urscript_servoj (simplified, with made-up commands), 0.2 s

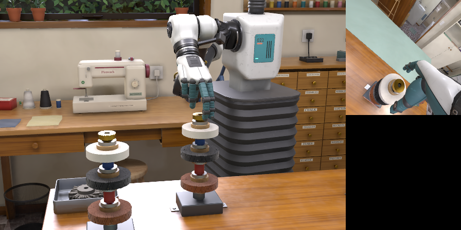R joints 56 35 80 33 -99 -5, 580 -474 275, 0 0 -100, 100 -3 0, 96, tips 15 -10 123, 23 104 124, 6 105 125, -10 40 66, -21 39 59. Torso joints 358. Base. Camera 1610 -899 551, -92 31 -25, 32 95 0
servoj([0.9801, 0.6157, 1.4007, 0.5701, -1.7336, -0.0799])
rq_move(0)
set_thumb([0.015, -0.010, 0.123])
set_index([0.023, 0.104, 0.124])
set_middle([0.006, 0.105, 0.125])
set_ring([-0.010, 0.040, 0.066])
set_little([-0.021, 0.039, 0.059])
set_torso([0.358])
set_base([0.000, 0.000, 0.0000])

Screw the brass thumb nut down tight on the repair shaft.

servoj([0.9794, 0.6147, 1.3977, 0.5693, -1.7303, -0.0816])
rq_move(65)
set_thumb([0.015, 0.005, 0.124])
set_index([0.024, 0.090, 0.125])
set_middle([0.006, 0.092, 0.125])
set_base([0.000, 0.000, 0.0006])
